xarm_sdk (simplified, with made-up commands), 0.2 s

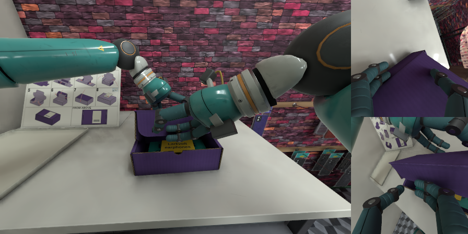R 417 41 127, 34 75 -56, 54 -65 -54, 20, tips 0 -19 146, 12 18 146, -12 18 147. L 551 16 94, 8 -60 -79, -41 -74 53, 86, tips 0 53 146, 12 -52 147, -12 -48 147. Base. Camera 201 6 250, 92 6 -39, 7 -100 0
right.set_servo_cartesian([417.1, 41.3, 126.7, -136.2, -38.6, 9.0])
right.set_gripper_position(138)
right.move_thumb(0.0, -19.3, 145.6)
right.move_index(11.5, 18.3, 146.3)
right.move_middle(-11.5, 18.3, 147.0)
left.set_servo_cartesian([550.7, 15.7, 94.1, 146.3, -17.6, -17.2])
left.set_gripper_position(581)
left.move_thumb(0.0, 53.2, 145.9)
left.move_index(11.5, -51.8, 147.0)
left.move_middle(-11.5, -48.4, 146.7)
base.move(0.0, 0.0, 0.0)

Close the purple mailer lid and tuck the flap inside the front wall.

right.set_servo_cartesian([413.3, 40.7, 121.9, -137.8, -30.5, 8.8])
right.set_gripper_position(148)
right.move_thumb(0.0, -19.2, 145.6)
right.move_index(11.5, 22.3, 147.1)
right.move_middle(-11.5, 19.0, 147.2)
left.set_servo_cartesian([546.4, 13.5, 92.1, 148.3, -21.1, -17.8])
left.set_gripper_position(567)
left.move_thumb(0.0, 53.2, 145.6)
left.move_index(11.5, -52.1, 146.9)
left.move_middle(-11.5, -44.4, 146.7)
